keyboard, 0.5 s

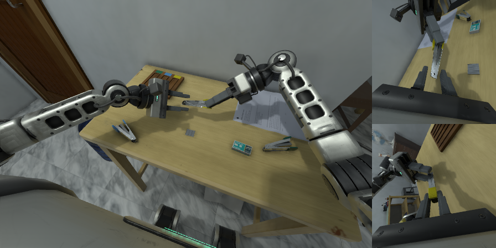R 77 340 343, -82 56 -9, 41 69 60, 18. L -4 357 365, 85 44 29, -11 68 -72, 31. Base. Head 18 52. Camera 420, 0 79 61, 100 0 0

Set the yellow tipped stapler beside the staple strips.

R> f2 i2 q1 x6 L> a17 r9 s6 k1
